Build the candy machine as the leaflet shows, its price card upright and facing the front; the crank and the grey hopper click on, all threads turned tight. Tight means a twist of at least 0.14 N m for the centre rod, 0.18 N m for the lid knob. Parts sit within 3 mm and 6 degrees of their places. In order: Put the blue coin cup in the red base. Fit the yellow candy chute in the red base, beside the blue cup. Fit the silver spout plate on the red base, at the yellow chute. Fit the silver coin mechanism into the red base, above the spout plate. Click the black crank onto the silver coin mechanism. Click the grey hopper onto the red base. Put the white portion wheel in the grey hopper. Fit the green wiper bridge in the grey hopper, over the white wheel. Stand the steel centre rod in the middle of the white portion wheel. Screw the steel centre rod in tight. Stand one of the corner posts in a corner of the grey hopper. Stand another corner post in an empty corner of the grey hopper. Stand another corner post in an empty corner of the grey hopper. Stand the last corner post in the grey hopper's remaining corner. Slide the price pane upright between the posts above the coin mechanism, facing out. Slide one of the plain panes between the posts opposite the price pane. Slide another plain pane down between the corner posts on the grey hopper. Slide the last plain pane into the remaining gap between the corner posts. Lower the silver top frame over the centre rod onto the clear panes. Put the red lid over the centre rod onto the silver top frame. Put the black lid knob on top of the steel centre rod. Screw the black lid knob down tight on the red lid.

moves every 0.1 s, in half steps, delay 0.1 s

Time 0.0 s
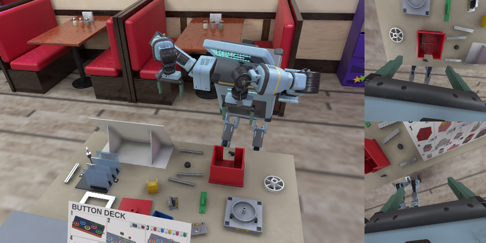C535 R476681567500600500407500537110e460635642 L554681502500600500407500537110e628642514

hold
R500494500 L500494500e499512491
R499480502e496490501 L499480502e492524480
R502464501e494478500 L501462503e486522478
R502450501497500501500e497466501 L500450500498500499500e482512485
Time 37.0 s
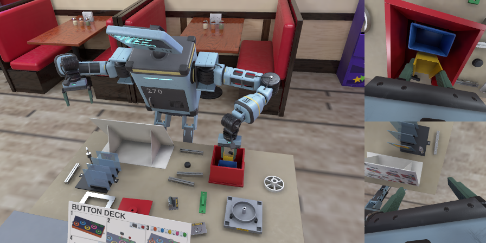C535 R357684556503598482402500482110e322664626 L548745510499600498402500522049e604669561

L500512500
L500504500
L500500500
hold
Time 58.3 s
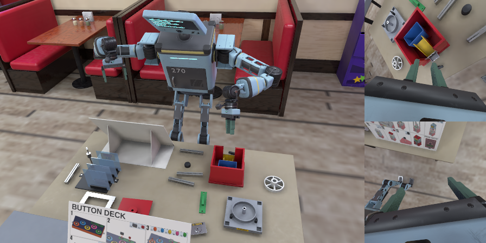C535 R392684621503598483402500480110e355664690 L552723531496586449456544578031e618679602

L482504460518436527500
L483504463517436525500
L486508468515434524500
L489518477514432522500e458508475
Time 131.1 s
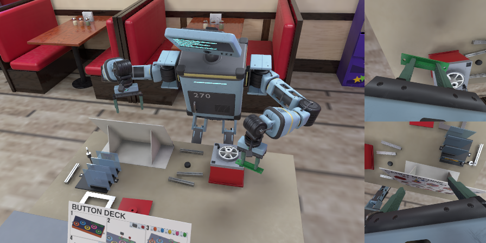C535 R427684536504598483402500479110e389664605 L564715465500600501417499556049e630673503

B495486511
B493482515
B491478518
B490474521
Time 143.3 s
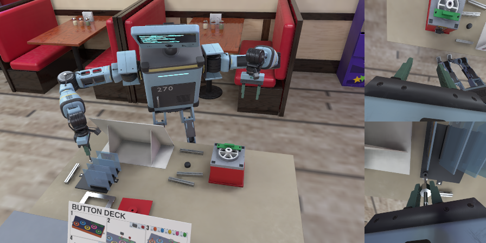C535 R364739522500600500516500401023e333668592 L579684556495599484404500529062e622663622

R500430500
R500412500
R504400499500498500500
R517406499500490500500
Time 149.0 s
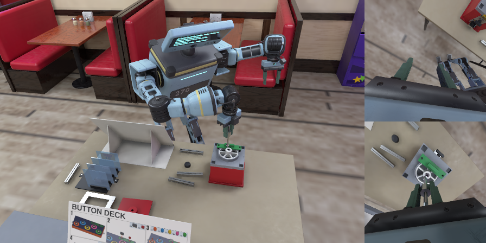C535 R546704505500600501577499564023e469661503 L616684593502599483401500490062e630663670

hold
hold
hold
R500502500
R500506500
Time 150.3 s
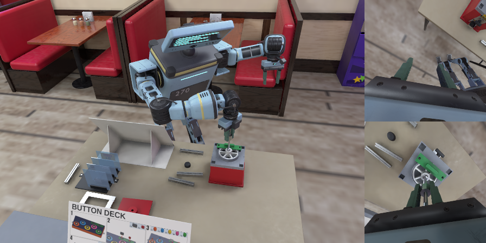C535 R547710506501600500577499564023e470664503 L616684593502599483401500490062e630663670

hold
hold
R500506500500528500500
R500506500500558500500
R500504500500584500500
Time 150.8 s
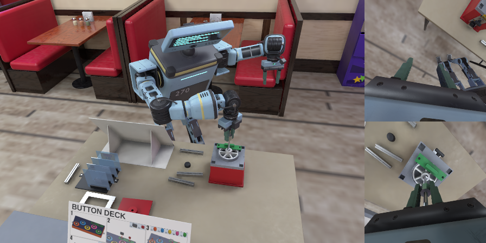C535 R547710506501600500581499558023e470664503 L616684593502599483401500490062e630663670

R500504500500602500500e498498499
R500504500500610500500
R498504499500612500500
R498504499502612501500e500500500
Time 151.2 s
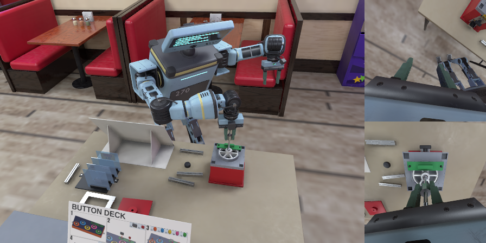C535 R548710506501600500600499493023e470664503 L616684593502599483401500490062e630663670

R498504499502612501500
R496504499502612501500
R496504499502612501500
R496504501502612501500e496500499
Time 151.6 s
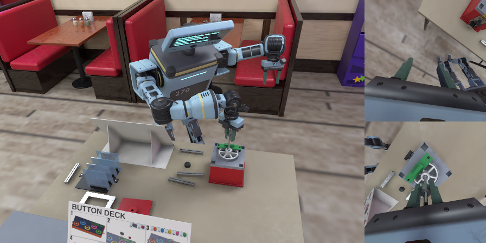C535 R548710506501600500562499422023e471664503 L616684593502599483401500490062e630663670

R494504500502614501500
R494504500502612501500
R493504502502612501500e496502499
R493504502502612501500
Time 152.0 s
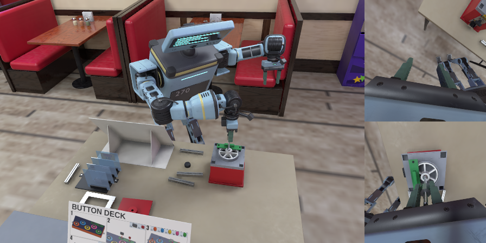C535 R549710505501600499485499401023e471664503 L616684593501599483401500490062e630663670

R492504504503612499500
R494504504503612499500e494502498
R494504504502612501500
R494504506503612499500
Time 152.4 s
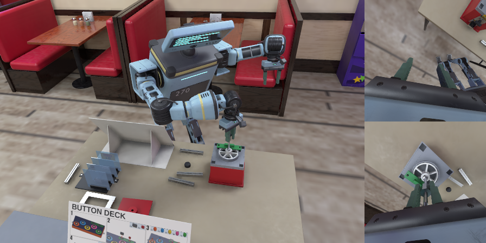C535 R548710504501600499412500453023e471664503 L616684592502599483401500490062e630663670

R494504506503610499500e492502497
R496504507503612499500e494500498
R496504507503612499500e494502498
R497504508503610499500e496504499
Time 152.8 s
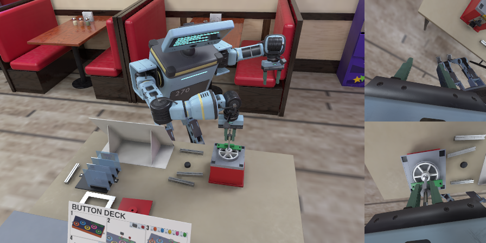C535 R548710504500600499403501523023e470664503 L616684592502599483401500490062e630663670

R497504508503608499500e496504499
R498504506503594499500e496504499
R500504506503572499500
R500504506503540499500
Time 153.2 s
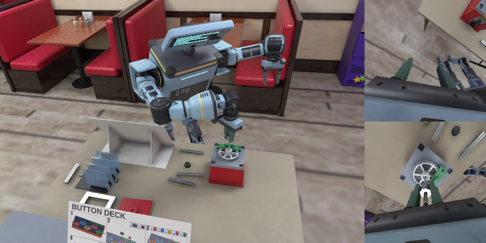C535 R547710505500600499446501584023e470664503 L616684592502599483401500490062e630663670

hold
hold
R501504504503502499510
R503504503503496499500
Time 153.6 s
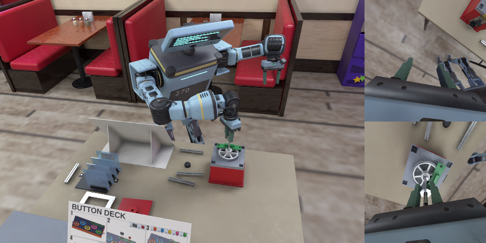C535 R547710505501600500461501592023e470664503 L616684592502599483401500490062e630663670

R504502501500474500500
R502500501500448500500
R500500500500420500500
R498500499500402500500e498496499
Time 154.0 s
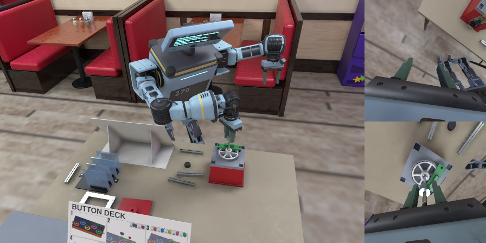C535 R548711505501600500444500583033e470664503 L616684593502599483401500490062e630663670

R500500500500396500500
R500500500498394499500
R500500500501392498500
R500500500500392500500e498496499
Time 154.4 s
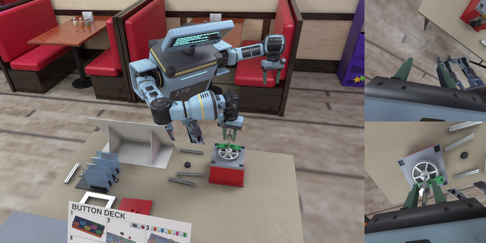C535 R548711505501600500403501522033e470664503 L616684593502599483401500490062e630663670

R500500500500394500500
R500500500498394499500
R500500500500392500500
R500500500500392500500e502496501
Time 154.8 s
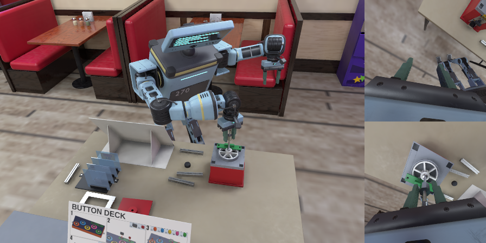C535 R548711505501600500416501446033e470664503 L616684593502599483401500490062e630663670

R500500500500394500500
R500500500498394499500
R500502500498392499500
R500500500500392500500e500496500
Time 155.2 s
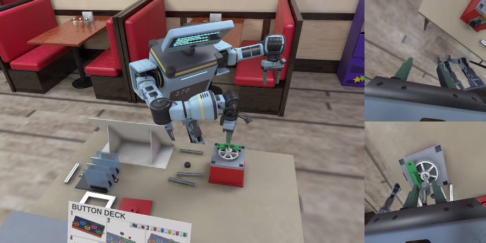C535 R547711505501600500480500402033e470665503 L616684593502599483401500490062e630663670

R500500500500392500500
R500500500498394499500
R500500500498394499500e500498500
R500500500500394500500
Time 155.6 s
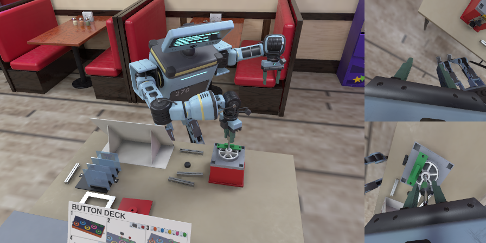C535 R547711505501600500556500417033e470665503 L616684593502599483401500490062e630663670

R500500500500392500500
R500500500500392500500e500498500
R500500500498392499500
R500500500498394499500
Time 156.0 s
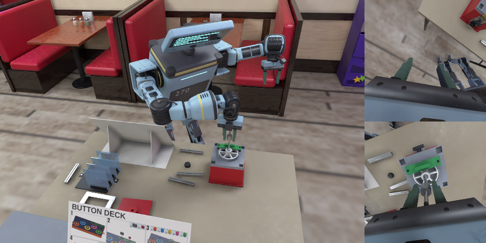C535 R547711505501600500598499482033e470664503 L616684593502599483401500490062e630663670

R500500500500394500500
R500500500500396500500e500496500
R500500500500410500500
R500500500500430500500
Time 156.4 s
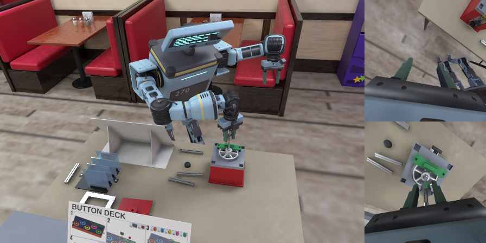C535 R547711505501600500582499557033e470664503 L616684593502599483401500490062e630663670

R500500500500460500500
R500500500
hold
R500500500501500498467
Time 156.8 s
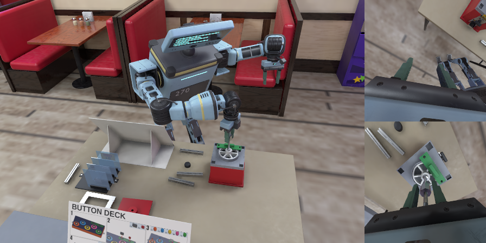C535 R547711505500600500559500581033e470664503 L616684593502599483401500490062e630663670

hold
hold
hold
R500500500500506500500
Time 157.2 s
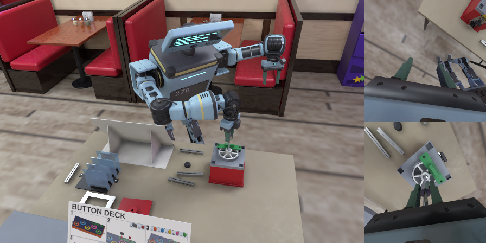C535 R547711505501600500559499581023e470664503 L616684593502599483401500490062e630663670

R500500500500528500500
R500500500500554500500
R500500500500580500500e500494500
R500500500502598501500
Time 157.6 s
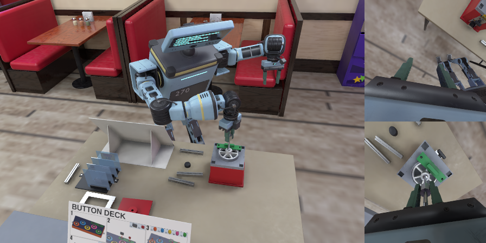C535 R548711505501600500574499567023e470665503 L616684593502599483401500490062e630663670

R498500499502604501500
R498500499502606501500
R498500499502608501500e500496500
R498500499502608501500
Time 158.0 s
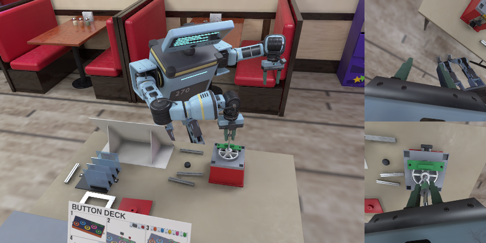C535 R548711505501600500600499499023e470665503 L616684593502599483401500490062e630663670

R496500499502608501500
R496500499502608501500
R496500499502608501500e498498499
R496500501502608501500
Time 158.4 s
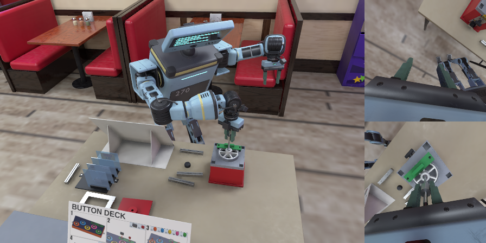C535 R548711505501600499568499427023e470665503 L616684593501599483401500490062e630663670

R496500501502608501500
R496500501503606499500e496500499
R496500501503606499500
R495500502502608501500
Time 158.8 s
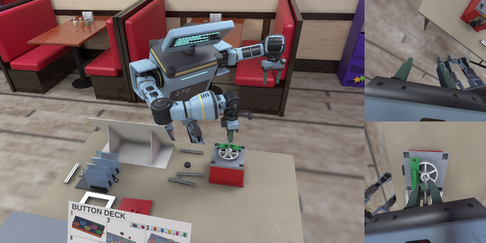C535 R548711505501600499496499400023e470664503 L616684592502599483401500490062e630663670

R495500502502608501500e496500499
R495500502502608501500
R495500502502606501500
R496498505503606499500e496500499
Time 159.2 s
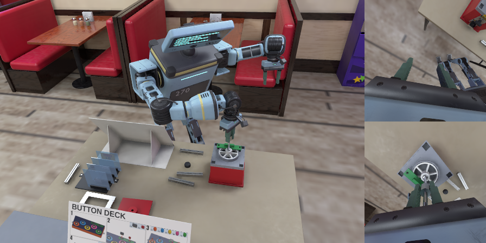C535 R548711505501600499425500434023e470664503 L616684592502599483401500490062e630663670

R496498505503606499500
R496498505503608499500
R496498505503608499500e496500499
R498498506503606499500
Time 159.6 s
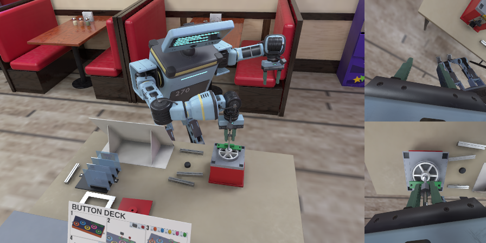C535 R548711505500600499402500517023e470664503 L616684592502599483401500490062e630663670

R499498504503606499500
R499498504503604499500e496500499
R499498504503590499500
R501498504501570498500
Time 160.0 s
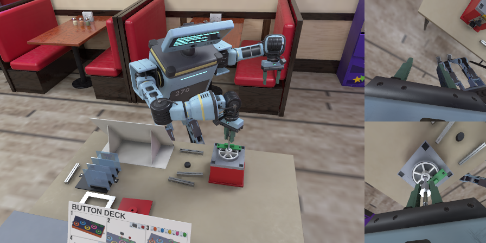C535 R547711505500600500435500576023e470664503 L616684592502599483401500490062e630663670

R501498503501540498500
hold
hold
R501498503501500498510
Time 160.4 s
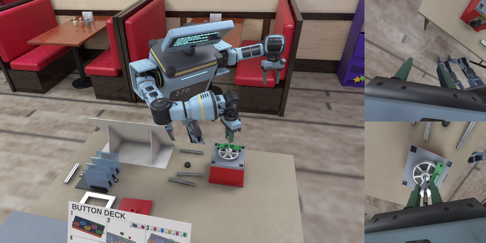C535 R547711505500600500463500593023e470665503 L616684593502599483401500490062e630663670

hold
hold
hold
R499502497500494500500
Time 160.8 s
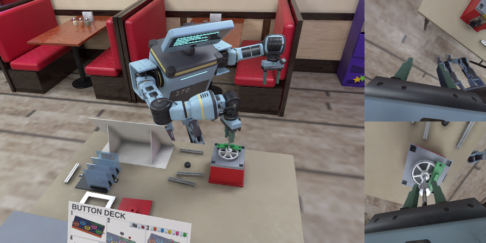C535 R548711505501600500463500593033e470665503 L616684593502599483401500490062e630663670

R500500500500472500500
R500500500500448500500
R500500500500420500500e500494500
R500500500500402500500
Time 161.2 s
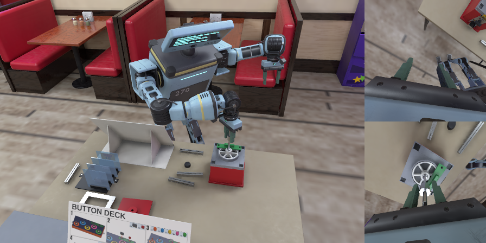C535 R548711505501600500445500584033e470665503 L616684593502599483401500490062e630663670

R500500500500394500500
R500500500500394500500
R500500500498392499500e498496499
R500500500498392499500
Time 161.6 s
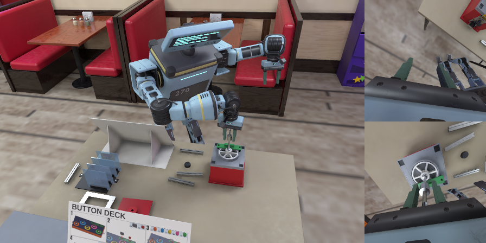C535 R548711505501600500401501513033e470664503 L616684593502599483401500490062e630663670

R500500500500392500500
R500500500500392500500
R500500500500392500500e500496500
R500500500500394500500
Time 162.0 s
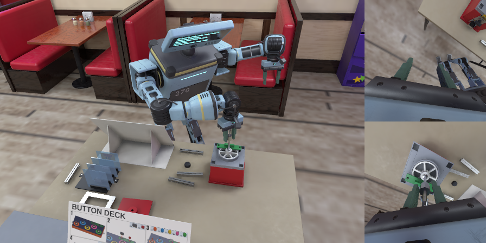C535 R548711505501600500416501446033e470665503 L616684593502599483401500490062e630663670

R500500500498394499500
R500500500498392499500e500498500
R500500500500392500500
R500498500500394500500
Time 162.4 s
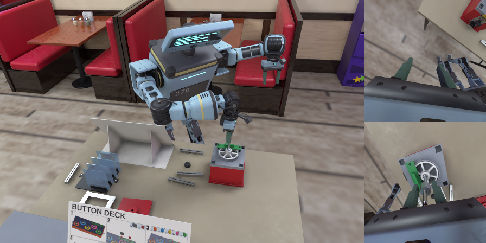C535 R547711505501600500480500402033e470664503 L616684593502599483401500490062e630663670

R500500500500394500500e500498500
R500500500498392499500
R500500500498392499500
R500500500500392500500e500498500
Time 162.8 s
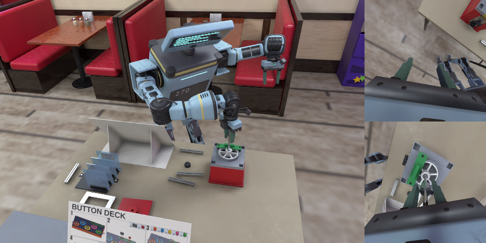C535 R548711505501600500556500417033e470664503 L616684593502599483401500490062e630663670

R500500500500392500500
R500500500500392500500
R500500500498394499500e500498500
R500500500498394499500
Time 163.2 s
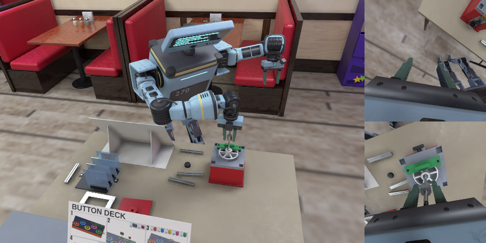C535 R547711505501600500599500483033e470664503 L616684593502599483401500490062e630663670

R500500500500392500500
R500500500500396500500
R500500500500410500500e500496500
R500500500500430500500
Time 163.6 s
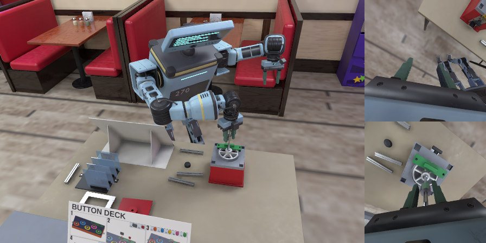C535 R548711505501600500576500565033e470664503 L616684593502599483401500490062e630663670

R500500500500462500500
hold
R500500500501498498500
R500500500501500498467
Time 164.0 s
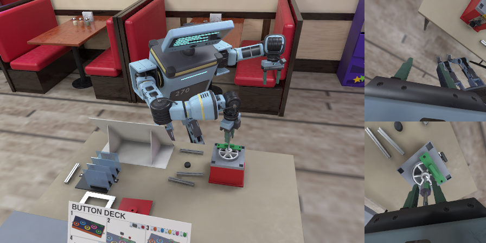C535 R547711505500600500559500581033e470664503 L616684593502599483401500490062e630663670

hold
hold
hold
R500500500500504500500
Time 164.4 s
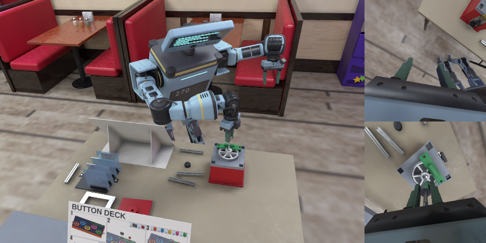C535 R548711505501600500558499581023e470664503 L616684593502599483401500490062e630663670

R500500500500526500500
R500500500500554500500
R501500498500580500500e500496500
R501500498502598501500
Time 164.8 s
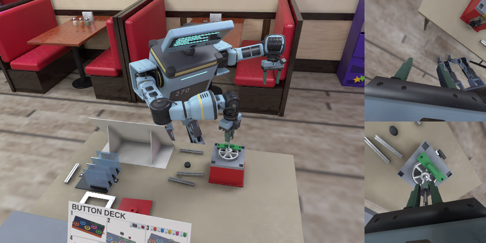C535 R548711505501600500573499568023e470665503 L616684593502599483401500490062e630663670

R499500497502606501500
R499500497502608501500e500498500
R499500497502608501500
R498500499502608501500
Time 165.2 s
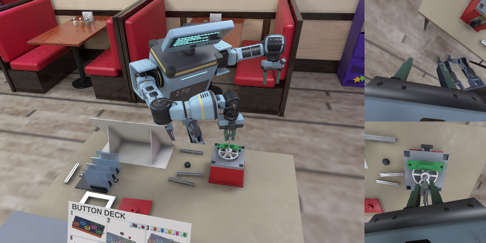C535 R548711505501600500600499499023e470664503 L616684593502599483401500490062e630663670

R498500499502606501500
R496500499502606501500e498496499
R496500499502608501500
R496500499502608501500
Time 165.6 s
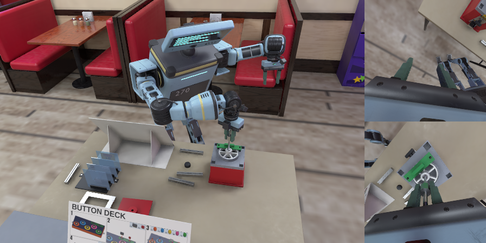C535 R548711505501600500570499428023e470664503 L616684593502599483401500490062e630663670

R496500499502608501500
R496498501502608501500e496498499
R496498501502608501500
R496498501502608501500
